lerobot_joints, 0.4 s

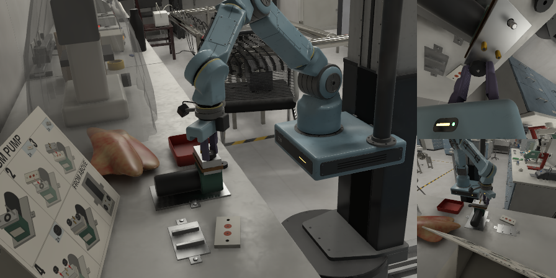R joints -17 42 33 82 -45 76 -102, 527 344 119, 0 -1 -100, -71 -70 1, 28. Torso joints 398. Camera 754 1292 570, -21 -89 -40, -96 26 -8
{"j1.pos": -17.0, "j2.pos": 41.6, "j3.pos": 33.2, "j4.pos": 81.5, "j5.pos": -45.3, "j6.pos": 75.8, "j7.pos": -101.9, "grip.pos": 39, "t1.pos": 398.1}

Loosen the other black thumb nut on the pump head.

{"j1.pos": -12.5, "j2.pos": 44.5, "j3.pos": 41.3, "j4.pos": 79.6, "j5.pos": -52.8, "j6.pos": 79.8, "j7.pos": -147.9, "grip.pos": 0, "t1.pos": 398.4}
